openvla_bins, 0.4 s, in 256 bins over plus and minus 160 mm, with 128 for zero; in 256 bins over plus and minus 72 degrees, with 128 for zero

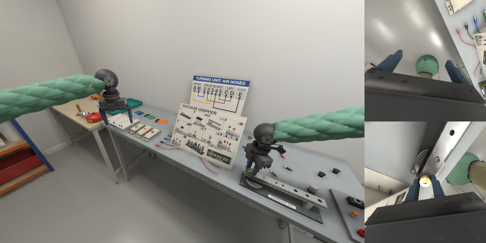R 330 230 580, 0 87 50, 14 49 -86, 30. L -327 0 630, 0 87 50, 99 -8 14, 110. Base. Camera 573, 0 -87 -50

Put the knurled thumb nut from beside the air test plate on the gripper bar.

127 123 125 128 128 128 94 128 128 128 128 128 128 255 128 128 128
